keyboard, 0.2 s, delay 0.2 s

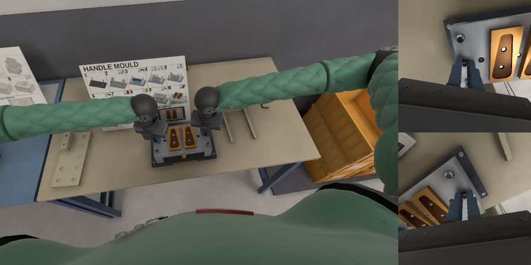R 28 696 397, 0 100 0, 98 0 -18, 11. L -171 697 366, 0 100 -1, 98 0 -22, 12. Base. Head -9 60. Camera 1654, 0 87 50, 100 0 0

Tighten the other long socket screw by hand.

R> e23 x11 L> e23 x12
